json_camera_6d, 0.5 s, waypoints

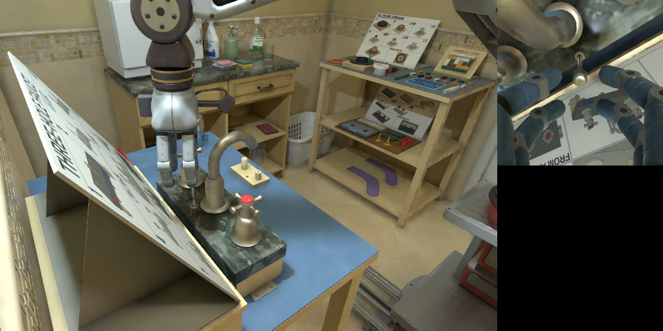R -115 10 538, -3 86 52, 11 52 -85, 34, tips 18 -24 147, 18 25 147, -18 24 146, -18 -24 146. Base. Camera 467, 3 -85 -52
{"arm": {"position": [-0.115, 0.010, 0.538], "rotation": [0.994, -0.029, 0.107, 0.107, 0.516, -0.850], "gripper": 0.034, "thumb": [0.018, -0.024, 0.147], "index": [0.018, 0.025, 0.147], "middle": [-0.018, 0.024, 0.146], "ring": [-0.018, -0.024, 0.146]}, "base": [0.000, 0.000, 0.000]}

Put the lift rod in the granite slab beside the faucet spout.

{"arm": {"position": [-0.096, -0.071, 0.487], "rotation": [0.994, -0.028, 0.107, 0.107, 0.517, -0.850], "gripper": 0.032, "thumb": [0.018, -0.024, 0.147], "index": [0.018, 0.024, 0.147], "middle": [-0.018, 0.024, 0.146], "ring": [-0.018, -0.023, 0.146]}, "base": [0.000, 0.000, 0.000]}
